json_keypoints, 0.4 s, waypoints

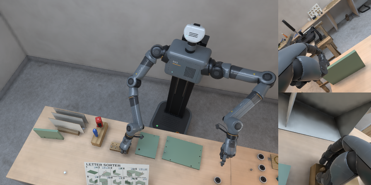R 690 -197 49, -1 0 -100, 98 -20 -1, 18, tips 17 30 123, 25 64 124, 6 64 125, -13 40 67. L 560 420 342, 14 4 -99, -96 -26 -14, 0, tips 36 -77 95, 30 -110 121, 6 -40 65, -13 -38 59. Base. Camera 1145 111 1638, -51 -23 -83, -41 91 0
{"right": {"points": [690.7, -197.5, 169.4, 671.5, -193.5, 49.5, 708.4, -201.0, 49.3], "thumb": [16.7, 29.8, 123.3], "index": [25.1, 63.9, 124.4], "middle": [5.6, 64.0, 124.6], "ring": [-13.1, 40.4, 66.5]}, "left": {"points": [543.9, 415.4, 460.6, 550.8, 417.3, 340.3, 569.9, 422.4, 343.2], "thumb": [35.5, -77.4, 94.9], "index": [29.5, -109.9, 120.6], "middle": [5.6, -40.5, 64.6], "ring": [-13.0, -37.7, 59.5]}, "base": [0.0, 0.0, 0.000]}

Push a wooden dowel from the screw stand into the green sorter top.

{"right": {"points": [691.0, -197.1, 165.6, 671.7, -193.2, 45.7, 708.9, -200.7, 45.5], "thumb": [16.8, 29.6, 123.4], "index": [24.6, 64.2, 124.5], "middle": [5.6, 64.2, 124.7], "ring": [-13.0, 40.3, 65.8]}}
